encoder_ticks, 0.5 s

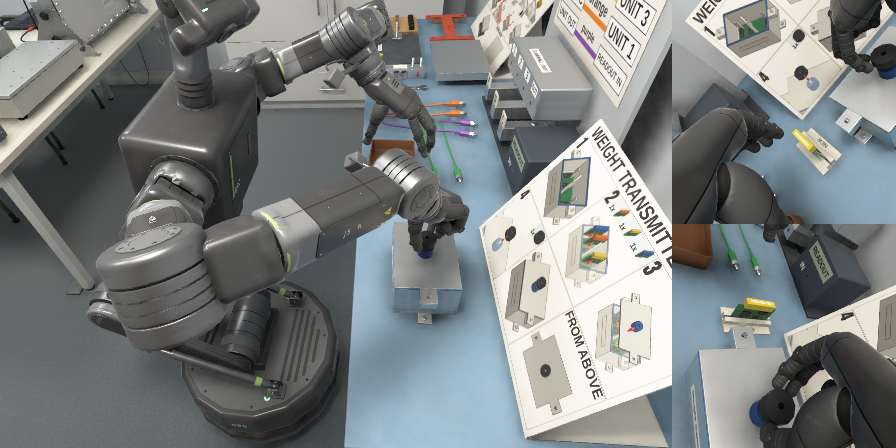R joints -33 130 50 110 122 -44 -9, 488 -163 118, 0 0 -100, 60 80 0, 32, tips 15 22 125, 23 70 125, 6 70 125, -10 40 66, -22 39 60. L joints 114 27 -70 119 78 -99 75, 426 24 178, 0 1 -100, -97 26 0, 96, tips 15 12 123, 21 -106 124, 4 -106 125, -13 -107 122, -28 -104 102. Torso joints 180. Base. Camera 429 -681 669, -13 69 -71, 99 13 -6
1673,3532,2617,3297,3436,1549,1950,32,15,22,125,23,70,125,6,70,125,-10,40,66,-22,39,60,3345,2350,1253,3398,2931,922,2898,96,15,12,123,21,-106,124,4,-106,125,-13,-107,122,-28,-104,102,180,0,0,2048

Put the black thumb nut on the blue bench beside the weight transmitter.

1672,3532,2617,3297,3436,1549,1950,12,16,38,121,23,61,124,6,62,124,-10,40,63,-21,39,57,3345,2350,1253,3398,2931,922,2897,96,15,12,123,21,-106,124,4,-106,125,-13,-107,122,-28,-104,102,180,0,0,2048
